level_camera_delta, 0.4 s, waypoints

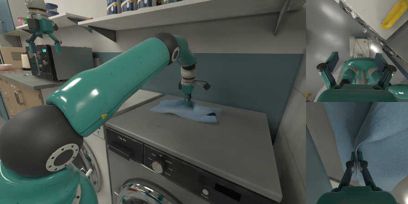R 199 251 737, 14 95 27, -44 30 -84, 3. L -464 3 647, 0 100 0, 100 0 0, 96. Camera 1132, 1 32 95, 100 -2 0

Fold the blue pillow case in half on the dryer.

R501505501500500500502 L500500500
